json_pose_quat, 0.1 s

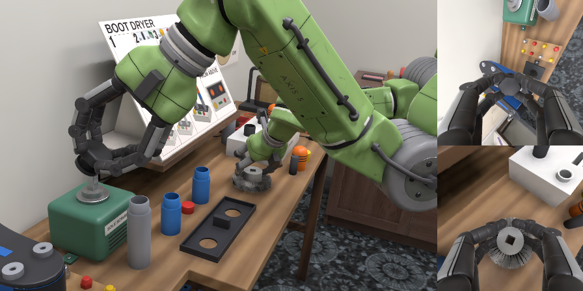R 476 -150 47, 41 -48 -77, -76 -65 0, 7, tips 18 -12 142, 18 11 141, -18 29 146, -18 -29 146. L 527 403 283, 59 17 -79, -79 -7 -61, 14, tips 19 14 146, 18 -16 146, -18 -16 146, -18 15 146. Base. Camera 239 798 492, 30 -88 -38, -93 -35 7
{"right": {"position": [0.476, -0.150, 0.047], "rotation": [0.139, 0.855, -0.395, 0.306], "gripper": 0.007, "thumb": [0.018, -0.012, 0.142], "index": [0.018, 0.011, 0.141], "middle": [-0.018, 0.029, 0.146], "ring": [-0.018, -0.029, 0.146]}, "left": {"position": [0.527, 0.403, 0.283], "rotation": [0.273, -0.712, 0.623, -0.175], "gripper": 0.014, "thumb": [0.019, 0.014, 0.146], "index": [0.018, -0.016, 0.146], "middle": [-0.018, -0.016, 0.146], "ring": [-0.018, 0.015, 0.146]}, "base": [0.000, 0.000, 0.000]}

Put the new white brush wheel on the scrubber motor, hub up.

{"right": {"position": [0.476, -0.150, 0.055], "rotation": [0.140, 0.855, -0.394, 0.305], "gripper": 0.036, "thumb": [0.018, -0.026, 0.147], "index": [0.018, 0.026, 0.147], "middle": [-0.018, 0.025, 0.147], "ring": [-0.018, -0.025, 0.146]}, "left": {"gripper": 0.000, "thumb": [0.017, 0.001, 0.140], "index": [0.023, 0.002, 0.139], "middle": [-0.013, 0.003, 0.138], "ring": [-0.013, -0.004, 0.138]}}
